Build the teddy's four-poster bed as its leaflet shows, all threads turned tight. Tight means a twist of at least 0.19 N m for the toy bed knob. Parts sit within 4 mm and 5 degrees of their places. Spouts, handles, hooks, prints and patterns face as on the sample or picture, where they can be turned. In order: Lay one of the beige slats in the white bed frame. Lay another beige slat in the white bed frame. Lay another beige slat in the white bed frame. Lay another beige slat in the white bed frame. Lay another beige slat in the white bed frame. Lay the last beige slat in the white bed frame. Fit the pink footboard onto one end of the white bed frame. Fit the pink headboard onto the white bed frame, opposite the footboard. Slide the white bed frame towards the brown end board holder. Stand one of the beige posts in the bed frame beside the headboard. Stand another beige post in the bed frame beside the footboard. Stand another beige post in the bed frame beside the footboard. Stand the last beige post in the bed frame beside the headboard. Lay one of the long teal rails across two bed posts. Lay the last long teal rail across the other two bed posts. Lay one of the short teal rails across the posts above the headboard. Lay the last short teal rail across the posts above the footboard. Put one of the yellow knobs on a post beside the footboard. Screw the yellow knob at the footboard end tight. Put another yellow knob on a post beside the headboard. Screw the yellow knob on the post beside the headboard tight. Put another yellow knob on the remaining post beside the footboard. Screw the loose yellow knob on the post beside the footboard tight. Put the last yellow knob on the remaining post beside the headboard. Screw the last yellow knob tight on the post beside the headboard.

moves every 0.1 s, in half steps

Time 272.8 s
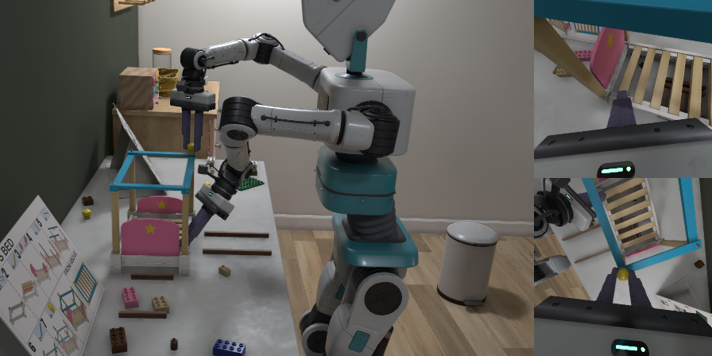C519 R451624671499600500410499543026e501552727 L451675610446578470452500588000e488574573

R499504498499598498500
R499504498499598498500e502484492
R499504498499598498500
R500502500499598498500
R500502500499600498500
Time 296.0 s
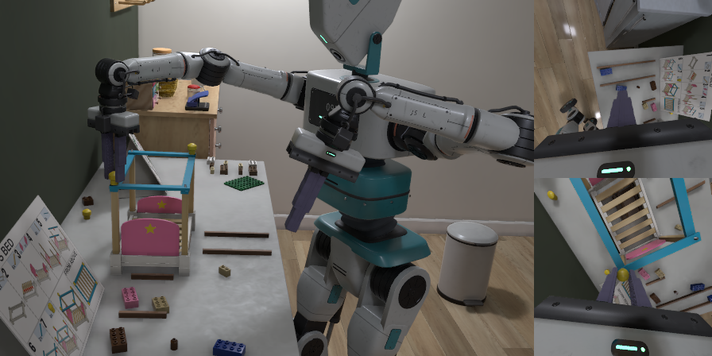C519 R411624596499600500586501448026e465558648 L516606495466594497407465491000e612558496

hold
R498500501500492500500
R500498500500454500500
R499498498500412500500
R497500499500392500500
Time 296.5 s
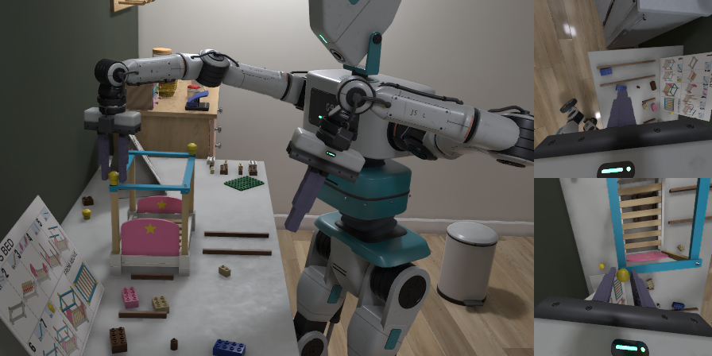C519 R410624596500600500600500490035e465558648 L515606495466594497407465491000e612558496

R498500501500388500500
R498500501500388500500
R499500498500388500500
R499500498500388500500
R499500498500388500500
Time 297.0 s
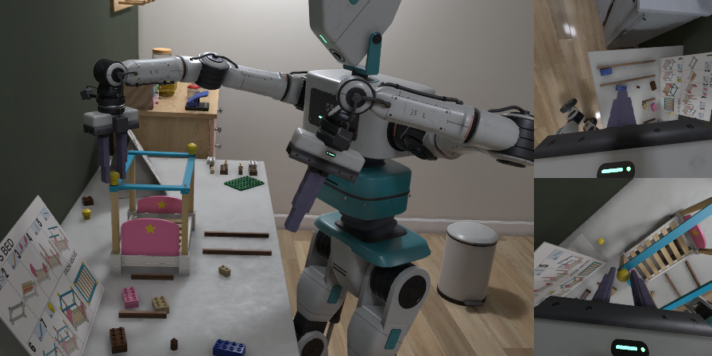C519 R410624596500600500566500575035e465560648 L515606495466594497407465491000e612558496

R499500498500388500500
R501500497500388500500
R499500498500388500500
R500500500500388500500e501496502
R502500499498390501500
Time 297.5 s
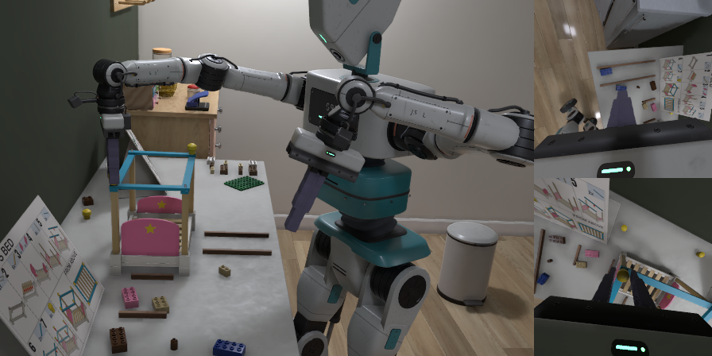C519 R410624596500600500468500595035e465561647 L515606495466594497407465491000e612558496

R502498499498390501500
R500500500500388500500
R502500499500388500500
R502500499500388500500
R500500500500388500500
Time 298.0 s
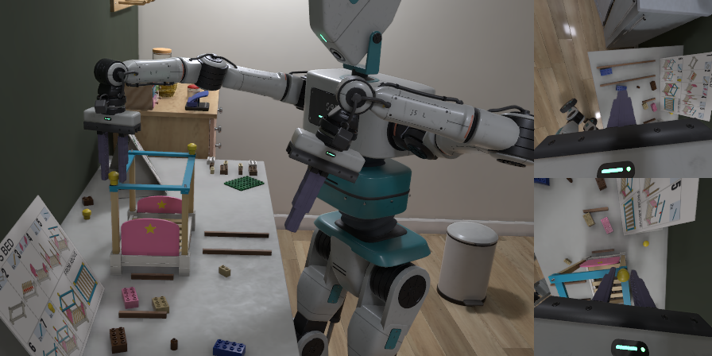C519 R410624596500600500400500510035e464561648 L515606495466594497407466491000e612558496

R500500500500388500500
R502500499500388500500
R503500501500388500500
R501500502500388500500
R501500502500390500500
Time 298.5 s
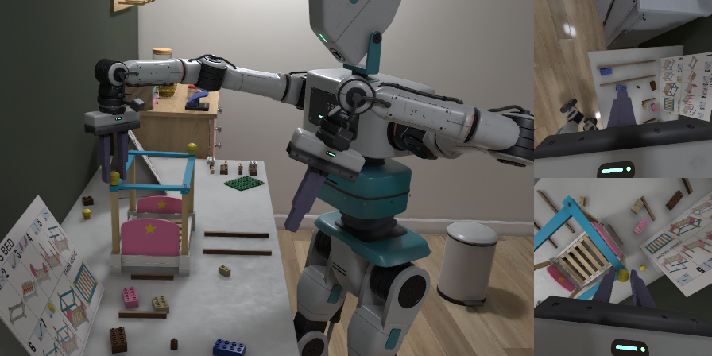C519 R411624596500600500442500419035e464562649 L515606495466594497407465491000e612558496

R501500502500390500500
R501500502500388500500
R499500503500388500500
R498500501500388500500
R498500501500396500500
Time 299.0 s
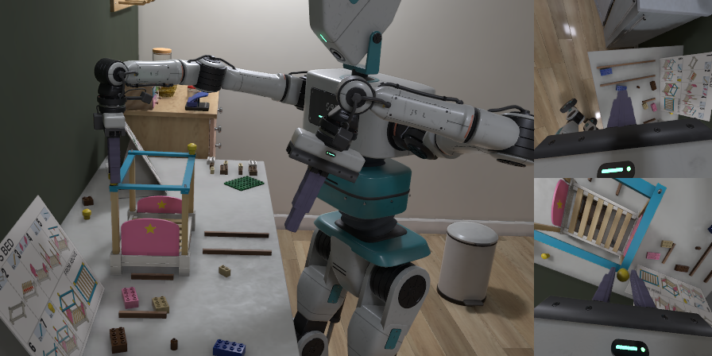C519 R410624596500600500540499409035e463563650 L515606495466594497407465491000e612558496

R500500500501434502500
hold
hold
R500500500500500500465
hold
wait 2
